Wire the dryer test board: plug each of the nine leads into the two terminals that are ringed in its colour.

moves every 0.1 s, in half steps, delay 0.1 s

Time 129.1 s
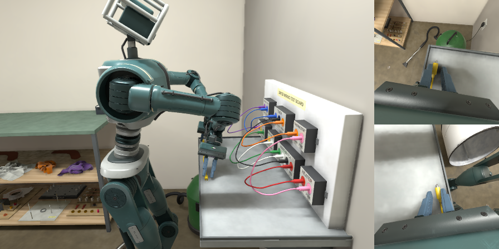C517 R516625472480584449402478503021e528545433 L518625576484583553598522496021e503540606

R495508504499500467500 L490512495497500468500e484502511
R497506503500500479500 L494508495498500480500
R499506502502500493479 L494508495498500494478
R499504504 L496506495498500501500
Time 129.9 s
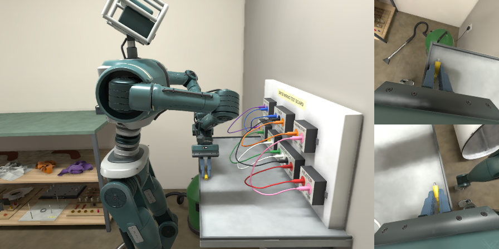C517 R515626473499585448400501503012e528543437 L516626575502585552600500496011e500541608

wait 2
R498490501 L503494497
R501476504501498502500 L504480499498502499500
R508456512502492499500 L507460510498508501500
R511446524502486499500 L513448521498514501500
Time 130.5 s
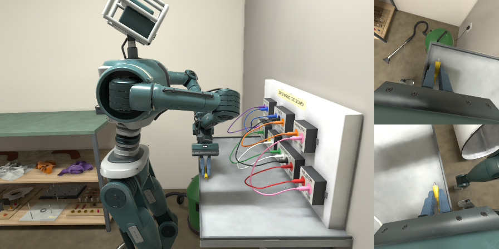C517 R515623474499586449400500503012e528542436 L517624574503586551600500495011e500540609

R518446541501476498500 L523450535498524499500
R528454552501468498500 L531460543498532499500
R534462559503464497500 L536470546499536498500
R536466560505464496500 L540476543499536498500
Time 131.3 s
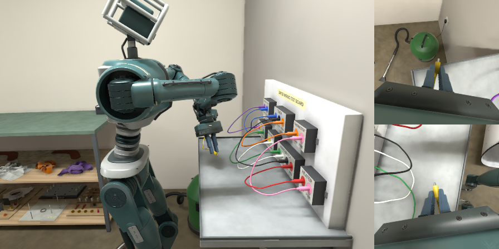C517 R527606494522587457408504462012e527530449 L530610588525587542589497455011e477532621

R550508558503464497500 L548486515497538497500
R552510556505464496500 L550488508497538497500
R557510552505464496500 L552488499498536499500
R560510547505464496500 L555488490498536499500
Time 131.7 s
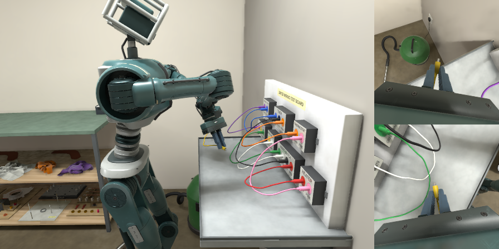C517 R537607506535588466421508439012e525529456 L540607591537587532574494433011e470532622

R562508542505462496500 L560490478496536499500
R563506536505462496500 L559494468496536499500
R562504526505464496500 L558494456497538497500
R559502518505464496500 L555496446497538497500
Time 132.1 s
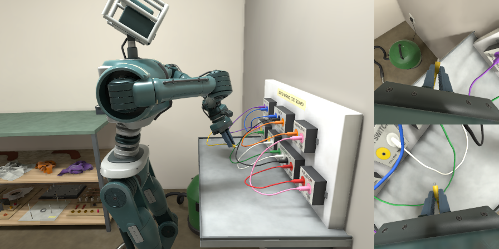C517 R550608515544587480441512420012e525530458 L552605588544587520554491416011e474531621

R556498513505464496500 L551496439498536499500
R553494510505464496500 L547498432498536499500
R549492504505464496500 L545498426497536497500
R548490500505464494500 L546498422495536497500
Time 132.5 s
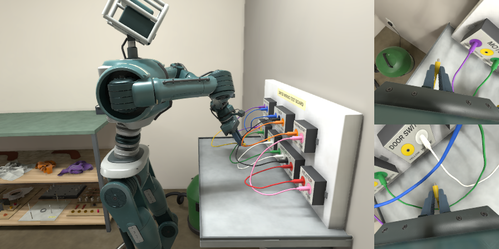C517 R562608518550586495463516408012e526529453 L563604575549587506530489405011e483530618

R548484494505464494500 L546500416496536499500
R548478492503466497500 L544502416498534499500
R539480491504474499500 L536500431498526499500
R527484494502484499500 L526500453498518499500
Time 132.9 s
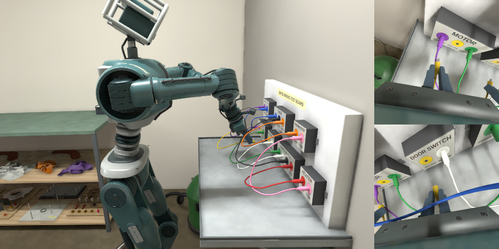C517 R572605518552585510489519402012e528527445 L572604558550586491505487401011e495530613

R520490498502492499500 L520500477e521494486
R518496499 L517500493e516494489
R512502499 L512498499
hold
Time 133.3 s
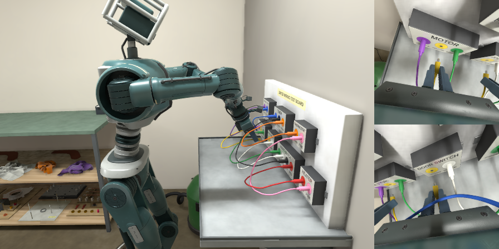C517 R577603517551584516496520402012e529527442 L577604552550586486497486401011e501529609

hold
hold
R511498501499500498500 L511500501499500498500
R525498501 L523498501
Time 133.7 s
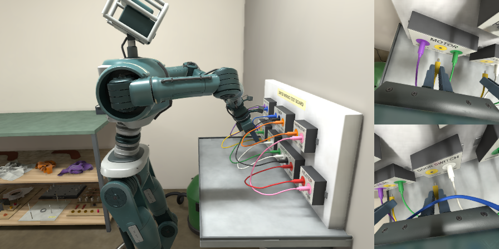C517 R577603517552584515496520402012e529527442 L578604552550586486497486401011e501529609

R529500500 L527498500501500498500
R525502501 L527500498
R523500500 L523500500
R523500500 L521500500
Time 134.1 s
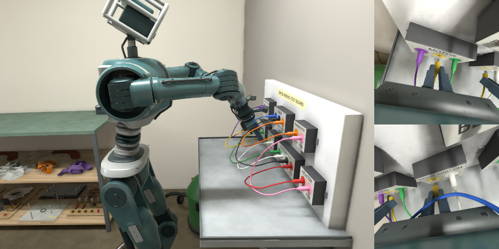C517 R584603517552584515496520402012e528529444 L584604552551585486496486401011e504529606

R522498498499500498500 L521498500499500498500
R522498498 L523498500
R528498496501500496500 L531496499499500496500
R534498496 L537498499500500494500
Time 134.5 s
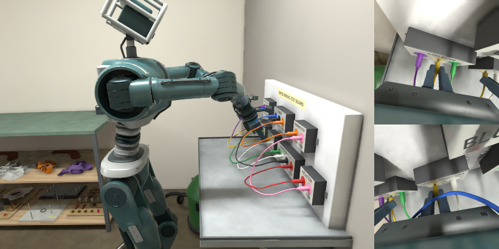C517 R586603516552584515497519402012e528530444 L586603552551585486496486401011e505529605

R536498496500500494500 L535498500
R536496496 L535496500
R538496495
L535496500
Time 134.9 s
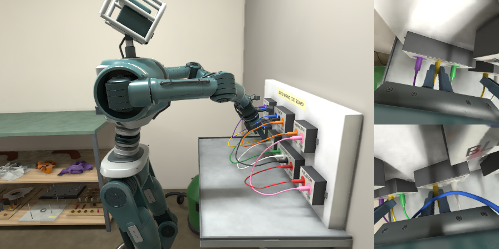C517 R587603516551584515497519402012e528531445 L587604552550586486496486401012e507529603

hold
hold
R514498498500502494500 L515498500498500492500
R496500501501502496500 L498500499498500494500
R494500500 L493500498
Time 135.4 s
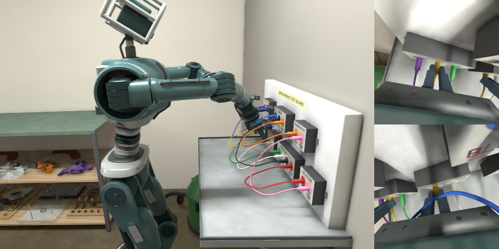C517 R587603516551584515497519402012e528530445 L587604552550585486496486401011e507529604

R494500500
R496500499500500500500 L495500497500500500500
hold
hold
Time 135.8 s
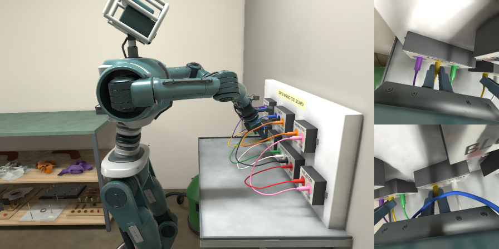C517 R587603516553583515497520402012e528530444 L587604552552584486496486401011e506530605

R496500501501500502510 L498500499499500502510
R498500501 L498500499
R500498500
R498496499 L496496501
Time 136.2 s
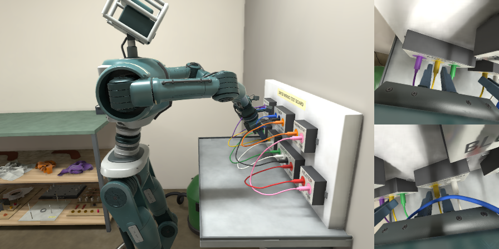C517 R586603517552584515497520402022e528530444 L587604552551585486496485401021e506530605

R482490497 L484488503
R463480496499500502500 L466478506502500501500e478484517
R438470493495498510500 L441464511505502509500e462474528
R416468489492498517500 L419454515505502517500e451472533
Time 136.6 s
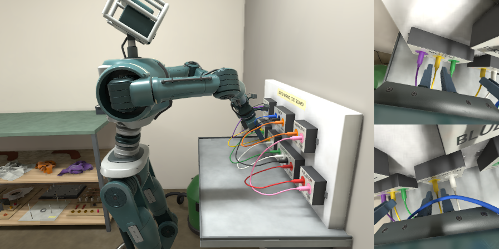C517 R579599516550585514497518402022e528525441 L580599553549586487496487401021e501527608

R399472488490498524500 L403452518507502523500
R392480488488498529500 L397456518510502528500
R393488490488496531500 L394462516511502530500
R391494490486496531519e498482499 L394466516511502530519
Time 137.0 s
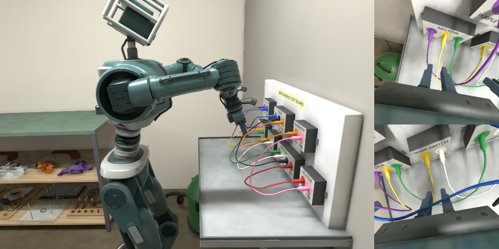C517 R558595514533594509496511401022e528520438 L559590557533594492497493400021e491523614

R391496492486498531500e497484505 L394472514511502530500
R394496496488498529500 L397476511511502530500
R418498497490498524500 L417484508507500525500
R444500500492498517500 L443488504505500517500
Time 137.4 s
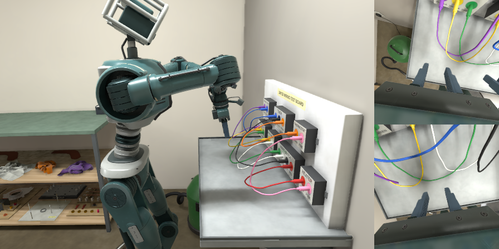C517 R537594512515599501496502400041e528518440 L539585559515599498496499400040e484522618

R471500500 L471494502
L490498501
R500500500 L498500501501500502500
hold
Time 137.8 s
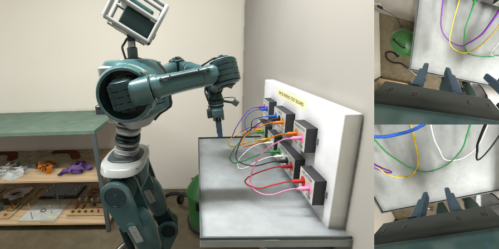C517 R534594512511599499497500400041e528518441 L535584560511599499496500400040e483522618

hold
hold
hold
hold
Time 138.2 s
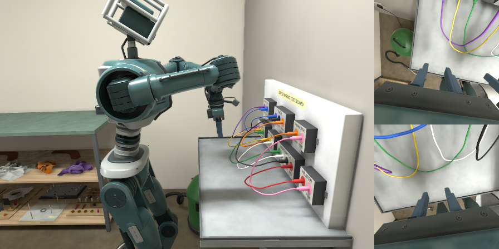C517 R534594512511599499497500400041e528518441 L535584560510599500496500400040e483522618

hold
hold
hold
hold
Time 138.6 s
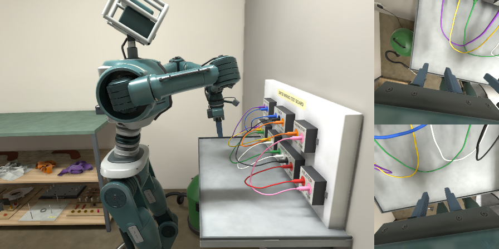C517 R534594513511599499497500400041e528518441 L535584560510599500496500400040e483522618

done
